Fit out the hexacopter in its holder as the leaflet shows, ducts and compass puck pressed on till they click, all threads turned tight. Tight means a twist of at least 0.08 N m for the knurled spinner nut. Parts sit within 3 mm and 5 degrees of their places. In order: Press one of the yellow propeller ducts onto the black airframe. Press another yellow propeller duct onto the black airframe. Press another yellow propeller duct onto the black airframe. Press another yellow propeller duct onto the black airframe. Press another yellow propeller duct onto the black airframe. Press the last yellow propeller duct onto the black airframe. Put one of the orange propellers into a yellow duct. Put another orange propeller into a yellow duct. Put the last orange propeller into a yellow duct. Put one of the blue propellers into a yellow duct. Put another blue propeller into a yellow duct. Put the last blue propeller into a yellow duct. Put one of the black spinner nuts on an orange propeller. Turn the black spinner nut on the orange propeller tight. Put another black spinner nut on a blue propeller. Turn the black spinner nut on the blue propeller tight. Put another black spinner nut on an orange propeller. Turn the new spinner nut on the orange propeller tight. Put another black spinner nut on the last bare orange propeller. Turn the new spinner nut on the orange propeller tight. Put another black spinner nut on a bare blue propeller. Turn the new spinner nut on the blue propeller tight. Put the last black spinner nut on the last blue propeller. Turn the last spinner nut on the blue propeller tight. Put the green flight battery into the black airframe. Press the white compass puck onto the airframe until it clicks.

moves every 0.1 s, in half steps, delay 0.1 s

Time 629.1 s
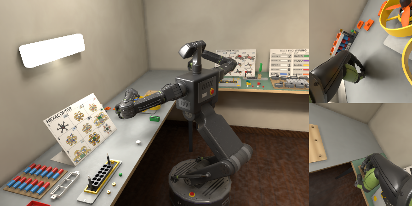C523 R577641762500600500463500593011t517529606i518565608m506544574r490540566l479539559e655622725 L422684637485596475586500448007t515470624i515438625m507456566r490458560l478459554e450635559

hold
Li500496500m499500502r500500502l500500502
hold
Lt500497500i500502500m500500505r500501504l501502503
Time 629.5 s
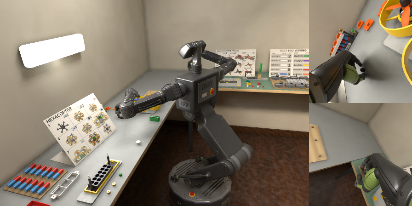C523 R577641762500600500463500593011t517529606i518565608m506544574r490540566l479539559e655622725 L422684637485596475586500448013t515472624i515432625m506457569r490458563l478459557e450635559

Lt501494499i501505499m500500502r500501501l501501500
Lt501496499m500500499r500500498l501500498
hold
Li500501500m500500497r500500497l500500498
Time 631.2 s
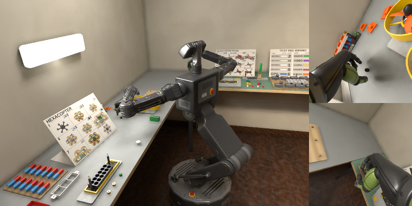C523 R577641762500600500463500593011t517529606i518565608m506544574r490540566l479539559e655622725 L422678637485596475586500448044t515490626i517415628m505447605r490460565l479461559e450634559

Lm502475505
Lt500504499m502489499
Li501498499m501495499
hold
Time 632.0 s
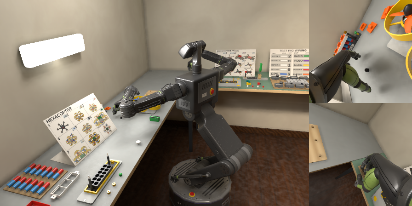C523 R577641762500600500463500593011t517529606i518565608m506544574r490540566l479539559e655622725 L422678637485596475586500448096t515512623i523394624m506394625r491460566l479461560e450634559

hold
Li501498499
hold
hold
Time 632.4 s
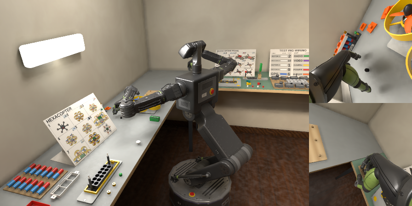C523 R577641762500600500463500593011t517529606i518565608m506544574r490540566l479539559e655622725 L422678637485596475586500448096t515512623i524397625m506394625r491460566l479461560e450634559

hold
L503494496506492499500t500486502i500506500m500509500
L503488496513484498500t500483502i500510500m500512500
L503490496516478499500t500485501m500512500
L501494496518474499500t500489500i500509499m500512500
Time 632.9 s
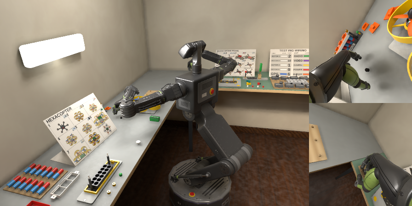C523 R577641762500600500463500593011t517529606i518565608m506544574r490540566l479539559e655622725 L422677637487597479589502454083t515501625i524405626m506402625r491460566l479461560e450634558

L501496496519472497500t500489500i500511500m500512500
L501496496519472497500t500487500i500512500m500512500
L501498494519472497500t500489500i500512500m500512500
L503498494518472499500t500491500i500512500m500512500
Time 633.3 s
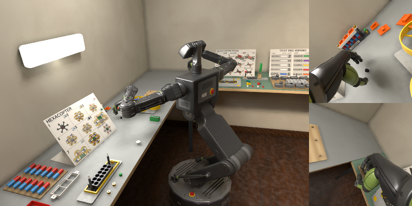C523 R577641762500600500463500593011t517529606i518565608m506544574r490540566l479539559e655622725 L423677636492599491596506474054t515486625i524418626m506417625r491460566l479461560e451633557

L505504497514480499500t500491500i500512500m500512500
L507510497508490500500t501499500i500501500m500501500
L505510497t501493498i500504499m500503499r499500499l500499498
Lt500498500i500502500m500501500r499500500l500499500
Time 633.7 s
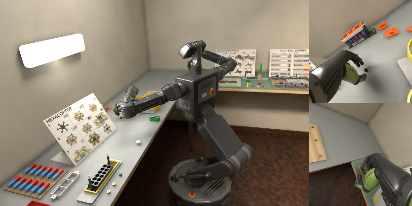C523 R577641762500600500463500593011t517529606i518565608m506544574r490540566l479539559e655622725 L424678636493600501599507489031t515476625i524431626m506430625r491460566l479461560e452634555

Lt500495499i500505500m500504500r500500499l500500499
Lt500493498i499505499m500505499r500500497l500500497
Lt500499500i500501500m501500500r500500501l500500501
L494508501t500497500i500501500m500501500r500500501l500500501
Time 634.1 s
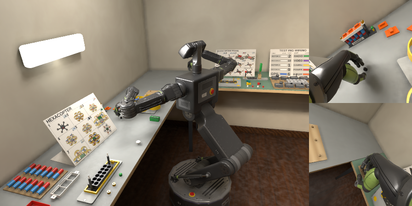C523 R577641762500600500463500593011t517529606i518565608m506544574r490540566l479539559e655622725 L424678636493600501599507489019t515469623i523436625m506434624r490460563l479461557e452634555

L487520502t500503501i500499500r500500502l500500502
L491524502t500497499i500503499m500503499r500500499l500500499
L498524502t500503501i500499501m500501501r500500501l500500501
L500514500i500498501m500500501
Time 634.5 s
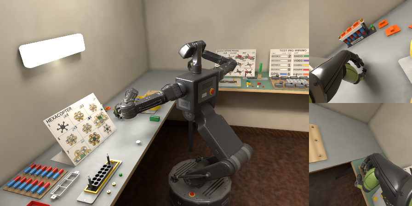C523 R577641762500600500463500593011t517529606i518565608m506544574r490540566l479539559e655622725 L422682636493600501599507489020t515470624i523436625m506434625r490460565l478461559e452635556

hold
Ll501500500
Lt500503501
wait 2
Lt500496500i500506500m500505500
Lt500495500
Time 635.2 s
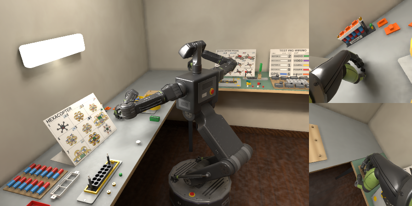C523 R577641762500600500463500593011t517529606i518565608m506544574r490540566l479539559e655622725 L422684636493600501599507489022t515471625i523434626m506434626r490460566l479461560e452635556

Lt500495500i500506500m500506500
L500500498t500495500i500506500m500506500
Lt500495500i500506500m500506500
Lt500495500i500507500m500506500
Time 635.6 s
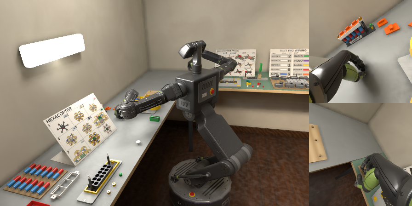C523 R577641762500600500463500593011t517529606i518565608m506544574r490540566l479539559e655622725 L423684636493600501599507489010t515466625i523441626m506441626r490460566l479461560e452635556

Lt500496499i500503499m500502499
Lt500492497i499504498m500503498r500500498l500500499
Lt501488495i499505497m500504497r500500497l500500497
Lr500500497
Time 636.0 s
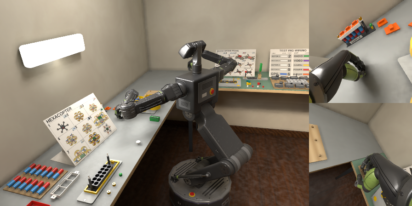C523 R577641762500600500463500593011t517529606i518565608m506544574r490540566l479539559e655622725 L422684636493600501599507489006t515465625i524444626m506444626r490460566l479461559e452635556

Lt501489497i499507498m500505498r500500497l501500497
Li498507498r500500497
Lm499506498r500500497l501499498
L500496500r500500497l500500498
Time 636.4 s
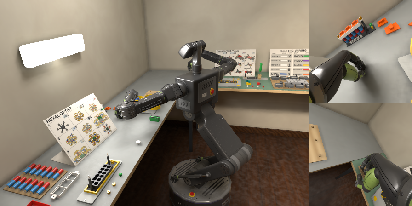C523 R577641762500600500463500593011t517529606i518565608m506544574r490540566l479539559e655622725 L422684636493600501599507489005t515463624i525444626m507444626r490460561l479461556e452635556

L500476500
L502452502r500499497l500500498
L504428511
L508416520
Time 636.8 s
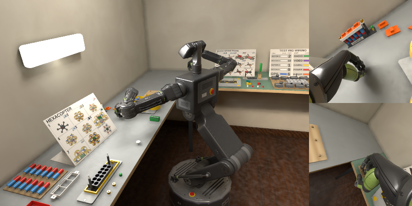C523 R577641762500600500463500593011t517529606i518565608m506544574r490540566l479539559e655622725 L422679636493600501599507489004t515463625i524444626m506445626r490460558l479460553e452634556

L515418539m500504498r499499499l500499499
L523430559
L531452575
L537472584500498500500r500498499l500499499e476500607
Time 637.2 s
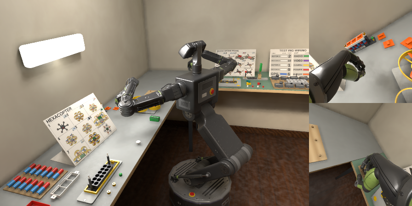C523 R577641761500600500463500593011t517529606i518565608m506544574r490540566l479539559e655622725 L427660647493600501599507489004t515463625i524444626m506444626r490459557l478459552e445636573

L540488589e481476600
L540494591e488462595
L540498591e495458593
L540498591e501452592
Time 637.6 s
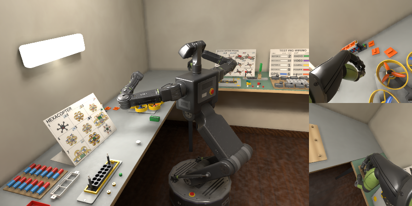C523 R577641762500600500463500593011t517529606i518565608m506544574r490540566l479539559e655622725 L434658664493600500599507490004t515463625i524444626m506444626r490457556l478458551e443631590

L538498589e510452587
L540498589e518444589
L540502589e526446588
L539502587e532458587
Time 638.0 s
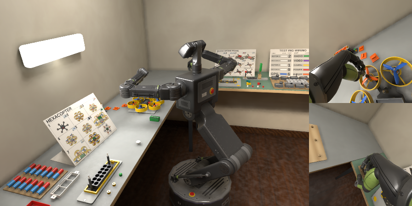C523 R577641762500600500463500593011t517529606i518565608m506544574r490540566l479539559e656622725 L443658685493600500599507490004t515463625i524444626m506444626r490457556l478458551e444620610

L535516576e531486575
L529534562
L516540536
L506538511
